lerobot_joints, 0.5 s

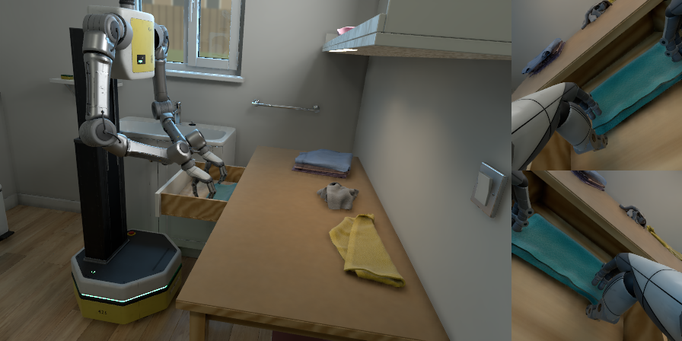R joints 3 24 -58 88 -22 -53 73, 449 -130 718, 0 0 -100, 100 2 0, 39, tips 14 23 134, 25 78 135, 7 78 135, -12 79 131. L joints -2 12 -50 84 -29 -53 66, 446 82 718, 1 0 -100, -100 -2 -1, 39, tips 14 -23 134, 25 -78 135, 6 -78 135, -11 -79 131. Torso joints 898. Base. Camera 852 -1522 1363, -12 94 -33, 99 15 8
{"right_j1.pos": 3.3, "right_j2.pos": 23.9, "right_j3.pos": -57.8, "right_j4.pos": 88.0, "right_j5.pos": -22.1, "right_j6.pos": -52.7, "right_j7.pos": 73.1, "right_grip.pos": 37, "right_thumb_x.pos": 14.1, "right_thumb_y.pos": 23.5, "right_thumb_z.pos": 134.4, "right_index_x.pos": 24.9, "right_index_y.pos": 78.3, "right_index_z.pos": 135.0, "right_middle_x.pos": 6.7, "right_middle_y.pos": 78.4, "right_middle_z.pos": 134.9, "right_ring_x.pos": -11.6, "right_ring_y.pos": 78.6, "right_ring_z.pos": 131.3, "left_j1.pos": -1.7, "left_j2.pos": 12.1, "left_j3.pos": -49.8, "left_j4.pos": 84.2, "left_j5.pos": -28.6, "left_j6.pos": -53.1, "left_j7.pos": 65.6, "left_grip.pos": 38, "left_thumb_x.pos": 14.0, "left_thumb_y.pos": -23.0, "left_thumb_z.pos": 134.1, "left_index_x.pos": 24.7, "left_index_y.pos": -78.3, "left_index_z.pos": 135.2, "left_middle_x.pos": 6.4, "left_middle_y.pos": -78.3, "left_middle_z.pos": 135.4, "left_ring_x.pos": -11.5, "left_ring_y.pos": -78.5, "left_ring_z.pos": 131.4, "t1.pos": 898.2, "forward.pos": 0.0, "left.pos": 0.0, "turn_left.pos": 0.0}

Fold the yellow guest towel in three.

{"right_j1.pos": 2.1, "right_j2.pos": 26.0, "right_j3.pos": -57.6, "right_j4.pos": 97.4, "right_j5.pos": -20.0, "right_j6.pos": -59.1, "right_j7.pos": 69.9, "right_grip.pos": 38, "right_thumb_x.pos": 13.9, "right_thumb_y.pos": 23.6, "right_thumb_z.pos": 134.4, "right_index_x.pos": 24.8, "right_index_y.pos": 78.2, "right_index_z.pos": 135.0, "right_middle_x.pos": 6.8, "right_middle_y.pos": 78.3, "right_middle_z.pos": 134.8, "right_ring_x.pos": -11.6, "right_ring_y.pos": 78.6, "right_ring_z.pos": 131.3, "left_j1.pos": -2.9, "left_j2.pos": 13.8, "left_j3.pos": -50.5, "left_j4.pos": 93.7, "left_j5.pos": -26.1, "left_j6.pos": -60.4, "left_j7.pos": 61.8, "left_grip.pos": 38, "left_thumb_x.pos": 13.6, "left_thumb_y.pos": -22.5, "left_thumb_z.pos": 134.1, "left_index_x.pos": 24.7, "left_index_y.pos": -78.5, "left_index_z.pos": 135.6, "left_middle_x.pos": 6.3, "left_middle_y.pos": -78.3, "left_middle_z.pos": 135.7, "left_ring_x.pos": -11.4, "left_ring_y.pos": -78.0, "left_ring_z.pos": 131.5, "t1.pos": 898.1, "forward.pos": -0.2, "left.pos": 0.0, "turn_left.pos": 0.0}
